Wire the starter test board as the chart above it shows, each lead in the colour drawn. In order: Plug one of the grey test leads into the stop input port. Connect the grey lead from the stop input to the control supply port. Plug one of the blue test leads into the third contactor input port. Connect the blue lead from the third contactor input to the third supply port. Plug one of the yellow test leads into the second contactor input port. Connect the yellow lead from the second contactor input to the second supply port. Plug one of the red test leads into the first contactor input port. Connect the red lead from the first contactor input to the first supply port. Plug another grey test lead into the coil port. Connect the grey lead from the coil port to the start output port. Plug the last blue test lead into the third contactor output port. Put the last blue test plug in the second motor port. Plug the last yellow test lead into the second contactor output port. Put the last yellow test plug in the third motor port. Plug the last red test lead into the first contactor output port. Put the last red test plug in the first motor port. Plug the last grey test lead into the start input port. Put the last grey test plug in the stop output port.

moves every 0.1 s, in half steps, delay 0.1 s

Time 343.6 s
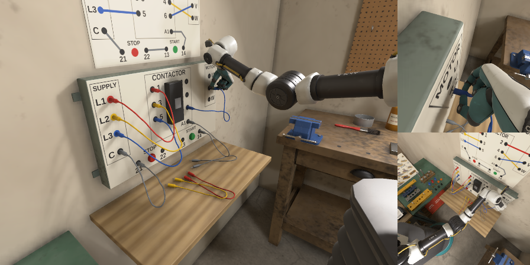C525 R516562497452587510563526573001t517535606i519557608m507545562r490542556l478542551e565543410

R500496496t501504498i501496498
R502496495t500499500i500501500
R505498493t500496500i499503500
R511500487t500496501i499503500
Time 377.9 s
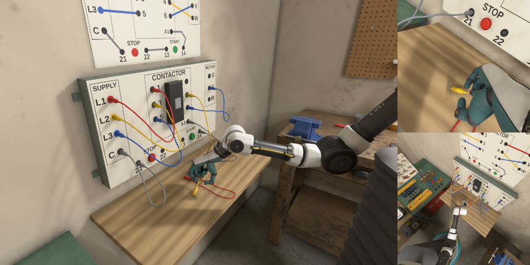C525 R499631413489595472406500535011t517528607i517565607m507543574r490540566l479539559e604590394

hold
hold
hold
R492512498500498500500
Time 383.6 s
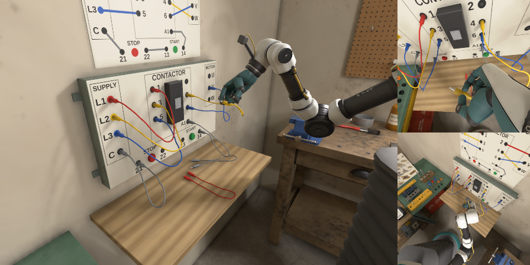C525 R523556424465568435444540572001t518535607i519557608m507545562r490543556l478542551e609574433

R531492595471526485500
R527502600471526485500
R525504601472526484500
R524502599473526485500
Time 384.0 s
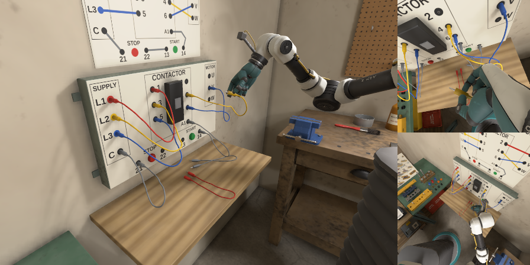C525 R530554442460558429462559571001t518535607i519557608m507545562r490543556l478542551e628557455

R524502599474528487500
R526506598475530489500
R526510595474530491500
R525514589474530494500
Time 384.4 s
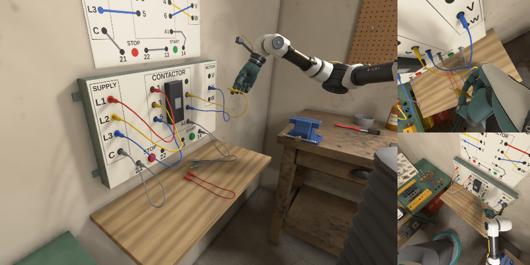C525 R534555463451549428481575564001t518535607i519557608m507545562r490543556l478542551e638543462

R521520582474530494500
R516530569474530494500
R508536555475530496500
R499544539476532495500
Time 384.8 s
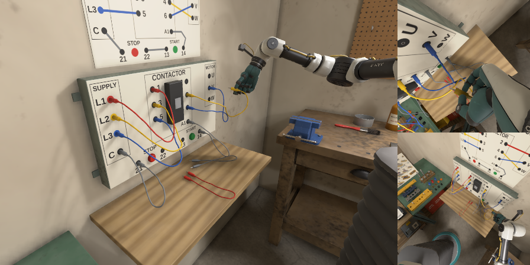C525 R538560480438538431496586551001t518535607i519557608m507545562r490543556l478542551e641538463

R489548525477532497500
R476548511478534498500
R467544503482536501500
R460532495486534503500
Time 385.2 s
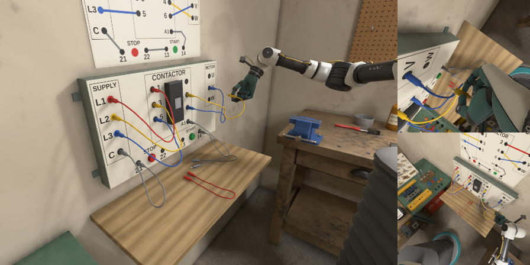C525 R535569487424528441507593535001t518535607i519557608m507545562r490543556l478542551e639543462

R455522493487532505500
R450510505491524505500
R453502518
R467498514
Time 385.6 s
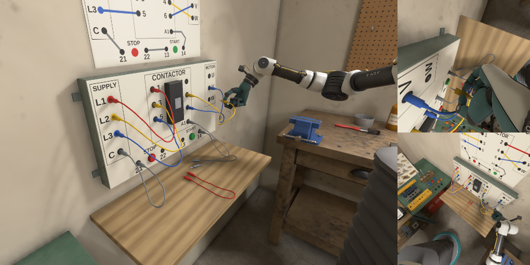C525 R526574488413521456511596524001t518535607i519557608m507545562r490543556l478542551e634552458

R486498503500502500500
hold
hold
hold
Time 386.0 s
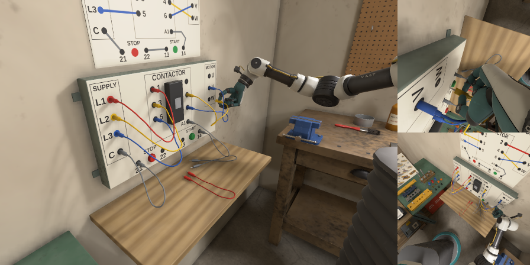C525 R521575490412521458512597523001t518535607i519557608m507545562r490543556l478542551e626555455

hold
R501496497
hold
hold
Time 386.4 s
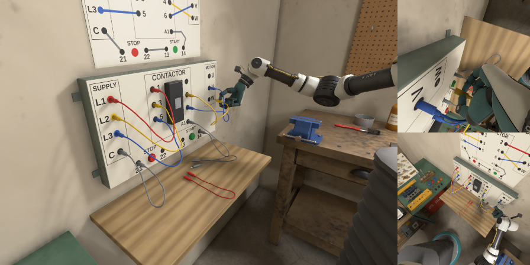C525 R522575490412521458511597524001t518535607i519557608m507545562r490543556l478542551e626555455

hold
hold
hold
R490496506
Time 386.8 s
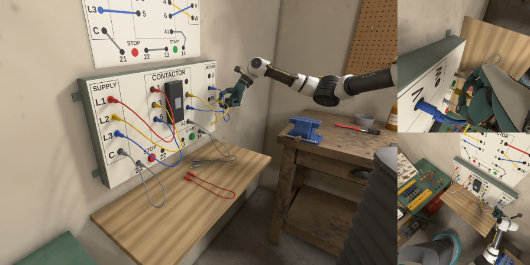C525 R522575491412521458511597524001t518535607i519557608m507545562r490543556l478542551e626555455

R477498513499500498500
R469498515498502497500
R474498510
R482498505
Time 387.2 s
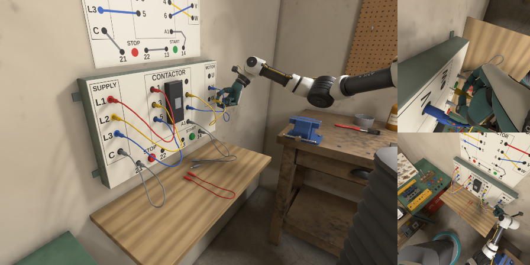C525 R518575493412521458512597523001t518535607i519557608m507545562r490543556l478542551e617555452

R492496502500500500500
hold
hold
hold
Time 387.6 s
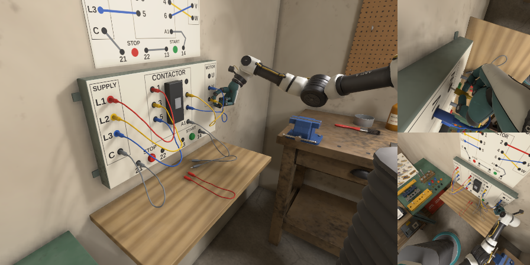C525 R515575495412522458513597522001t519535607i519557608m507545562r490543556l478542551e612553450

R501496497
R502496499
R505494504
R504494507
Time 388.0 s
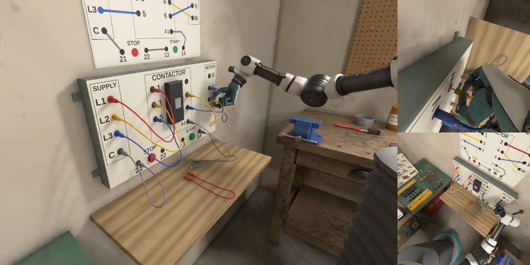C525 R515575495412522458513597522001t518535607i519557608m507545562r490543556l478542551e611553450

R499494507
R495496507
R492494507
R491496505
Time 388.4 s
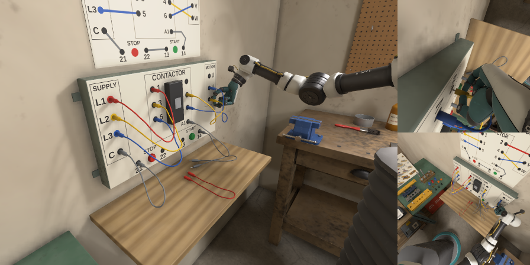C525 R514575496412522458513597522001t517535607i519557609m507545562r490543556l478542551e609551450

hold
hold
R498494501
hold
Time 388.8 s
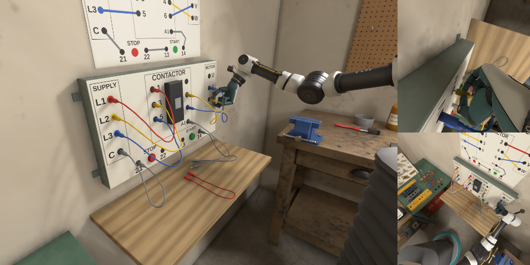C525 R514575497412522458513597522001t516535606i518557609m507545562r490543556l478542551e607550449

Rt503512494i502488493
R500494500t501504498i501496498
R501494497t500499500i500501500
R502496496t500496501i500503500
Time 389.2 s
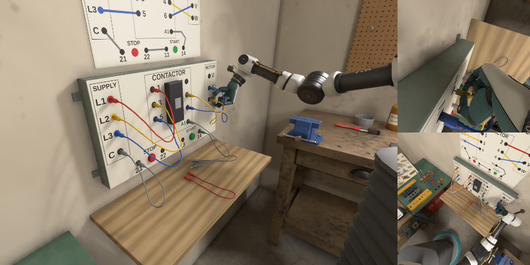C525 R514575497412522458513597522001t516535606i518557609m507545562r490543556l478542551e607550449

R505496493500500500500t500496500i500504499
R508496486498502497500t500497500i500503500
R511494480496504493500i499503500m500500501
R514494476493506492500t501501500m500499505r500499502l500499501
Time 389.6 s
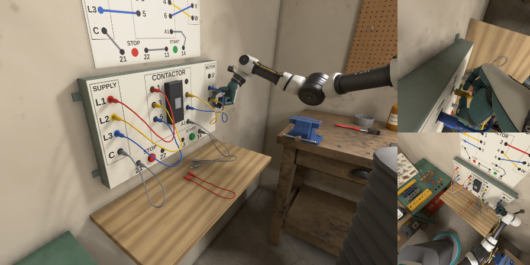C525 R514575496412523459515597521007t516531606i518561608m507545562r490543556l478542551e609551450

R515494478493506492500m500499506r500498506l500498503
Ri500500499m500500506r500498504l501498506
Rt501500500m499500506r500498506l501499503
R502498496m499499505r500499505l501498503
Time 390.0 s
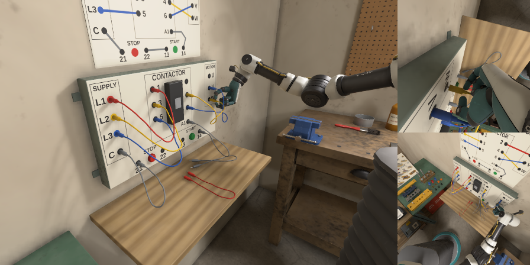C525 R516575493411525461520596517006t517532606i518563608m507544569r490541560l478540555e612553450

R502496495500500500500t501504500i501495500m500499504r500499505l501499504
hold
Rt500504500i500495500r500500501
Ri501495500l500500501
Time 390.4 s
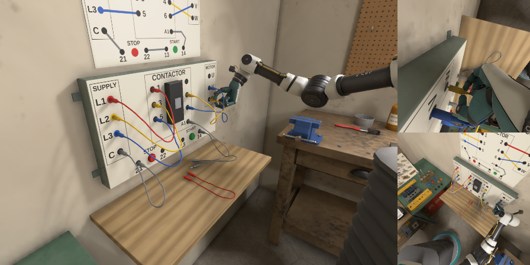C525 R516575493412525461520597517001t518535607i519559608m506543574r490540566l479539559e612554450

Ri500500499
Rt500498499i500498499
R503496498t501502497i501495497m500500498r500501498l500501498
Rt501506496i502491496m500500497r500500497l501500497
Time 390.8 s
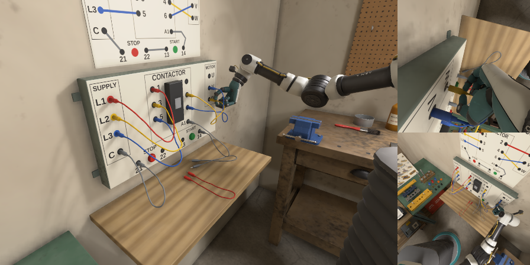C525 R516575493412525461520597517000t517535606i518557608m507543574r490540566l479539560e612554450

Rt501506497i501493497m500500497r500500497l501500497
R498496501t500504498i500495498m500500497r500500497l501500497
R493496504t500505498m500500497r500500497
R489496504i501495498m500500497r500500497l500500498
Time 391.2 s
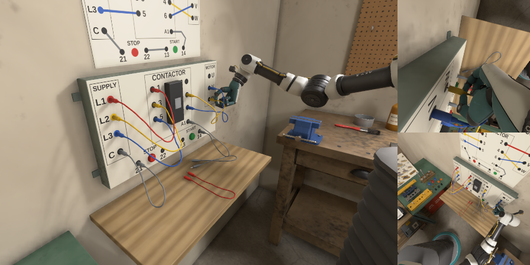C525 R516575493412525461520597517000t517536605i519554607m507543570r490540562l479539556e612553450

R486494508t501507497i501494497m500500497r500500497l500500498
R483496510t502508497i502492497m500500497l500501498
R480496509t503509496i502491496m500500497r500501497l500501498
R483496507t503510495i502489494m500500497l500501498
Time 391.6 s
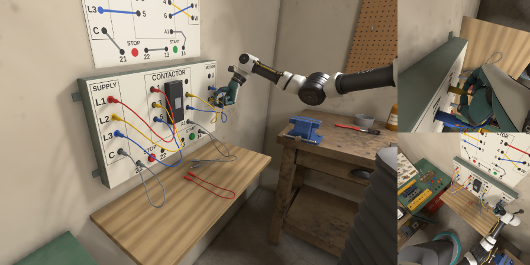C525 R515575494412525460520597517000t516537605i520555607m507543566r490540559l479540553e608551449

Rt503511494i501488493m500501498
Rr499501499l500501499
Rm500501499
Rr500501499
R493494499t505510496i502489494m500500501r500501500
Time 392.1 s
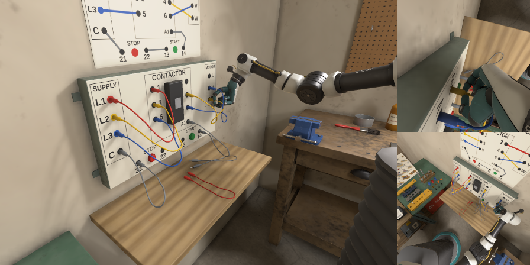C525 R514575495412525461520597517000t514537604i519555608m507545563r490542557l478541551e605550448

R495494498t505503499i501497497m500499505r500499502l500499501
R498494497t504495501i499506499m499501507r500499505l501498506
R502494495t503492503i496509500m499501507r500499508l501498507
R509494495t504492503i498508500m500500506r500499507
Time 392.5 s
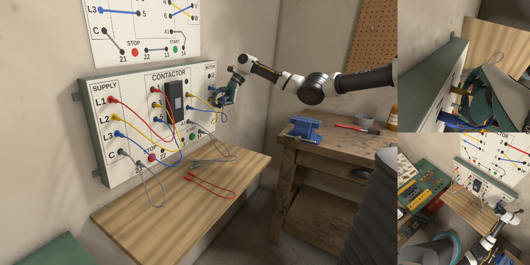C525 R514575495411525461520597517003t515534605i519559607m506545569r490541560l479540555e607551448

R521492500m500499504l500500503
R538486502t500499500i499501500m500499503r500500502
R557486495i500499500l500500501
R566498490503502498500t499500499i500500501
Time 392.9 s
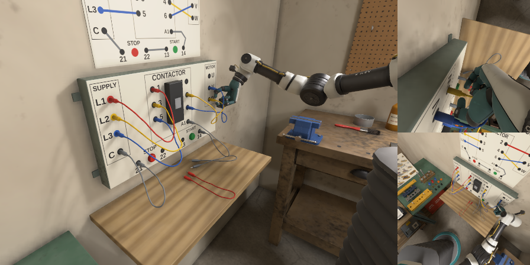C525 R518574496411525461520596517011t518529607i517565608m506544574r490540566l479539559e612552451

R564522491509504492500
R554552495515506487500
R544576500521510481500i500500499
R540592498527510478500
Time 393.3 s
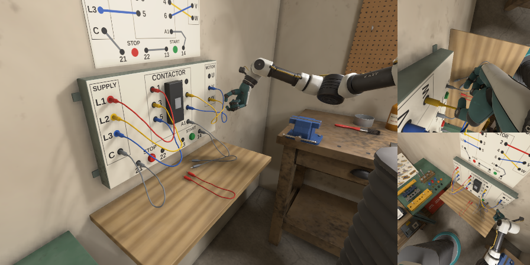C525 R530581495412534467527593524011t517529606i518566608m506544574r490540566l479539559e631554457

R541596491531508478500
R544594475534504479500
R546590463535502480500
R546584447534498483500
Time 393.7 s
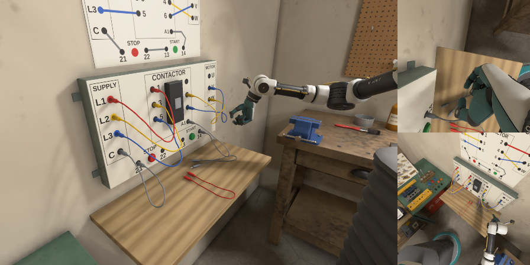C525 R539602493417553480542581541011t517529606i518566607m506544574r490540566l479539559e640560455

R544574431532496484500
R541564417532494484500
R539552407533494486500
R532538399534496487500
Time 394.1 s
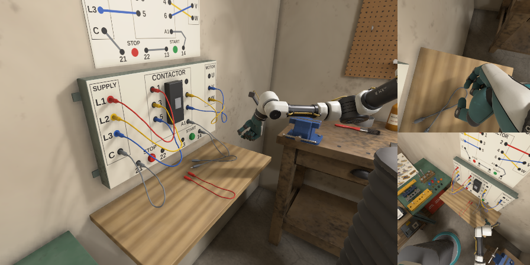C525 R548617480425565491548564559011t517529606i518566607m506544574r490540566l479539559e649572448

R526518396536500486500
R511502397535506485500
R490492402531510482500
R466492407526512481500
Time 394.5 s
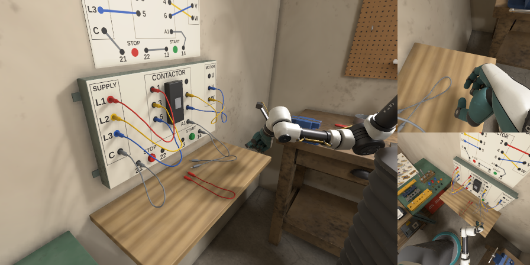C525 R552621460431572508555544572011t517529606i518566607m506544574r490540566l479539559e649592424

R437500416521512477500
R414510429517508474500
R401522448516504472500
R408532467516502472500
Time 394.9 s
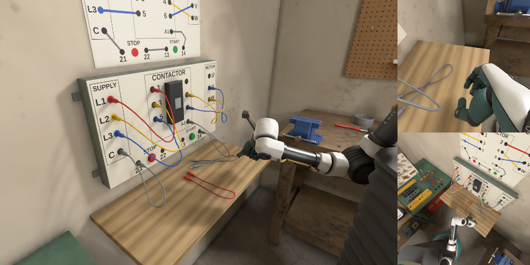C525 R540622445445580523565524572011t517529606i518566607m506544574r490540566l479539559e626600394

R421540487516500472500
R439544502517500474500
R463534507512500481500
R485516502
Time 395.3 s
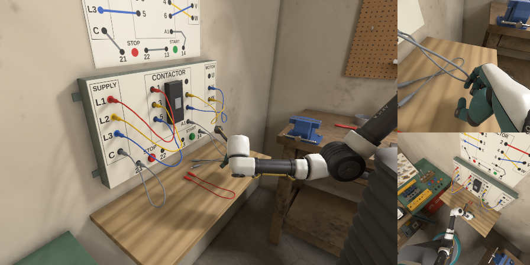C525 R525631444461586533568502574011t517529606i518566607m506544574r490540566l479539559e605592387

hold
R503496498
hold
hold
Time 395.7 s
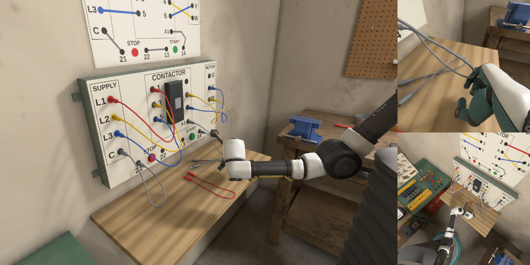C525 R524632444463586534568500574011t517529606i518566607m506544574r490540566l479539559e602590387

hold
R500496500
hold
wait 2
R502498499502500499500
